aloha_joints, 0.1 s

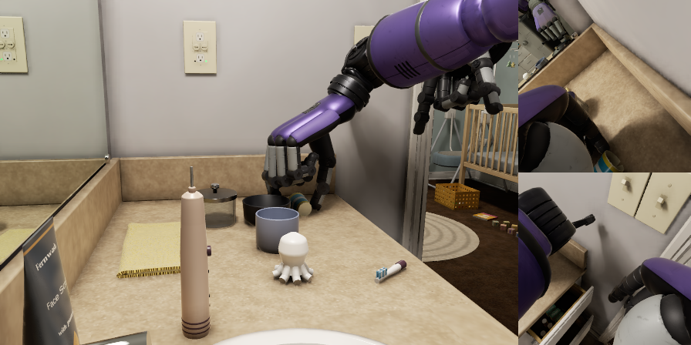R joints -28 1 -37 143 139 105 -79, 339 -180 215, 24 36 -90, 24 -92 -31, 122, tips 26 -19 216, 27 183 217, 11 76 130, -17 70 116, -37 68 104. L joints 44 -14 -87 57 6 -75 84, 663 -230 27, 0 5 -100, -100 -2 0, 31, tips 26 -42 218, 26 -121 219, 11 -76 130, -18 -70 116, -37 -69 104. Torso joints 806. Camera 894 695 290, -15 -97 -21, -99 15 0
[0.776, -0.238, -1.525, 1.002, 0.110, -1.301, 1.474, 0.18, 0.026, -0.042, 0.218, 0.026, -0.121, 0.219, 0.011, -0.076, 0.130, -0.018, -0.070, 0.116, -0.037, -0.069, 0.104, -0.489, 0.023, -0.643, 2.499, 2.423, 1.824, -1.383, 0.73, 0.026, -0.019, 0.216, 0.027, 0.183, 0.217, 0.011, 0.076, 0.130, -0.017, 0.070, 0.116, -0.037, 0.068, 0.104, 0.806]

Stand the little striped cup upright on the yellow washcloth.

[0.777, -0.239, -1.524, 1.000, 0.111, -1.301, 1.472, 0.18, 0.027, -0.044, 0.218, 0.026, -0.120, 0.219, 0.010, -0.076, 0.130, -0.018, -0.070, 0.116, -0.037, -0.069, 0.104, -0.490, 0.023, -0.643, 2.499, 2.423, 1.824, -1.383, 0.72, 0.026, -0.018, 0.216, 0.027, 0.182, 0.217, 0.011, 0.076, 0.130, -0.017, 0.070, 0.116, -0.036, 0.068, 0.105, 0.806]
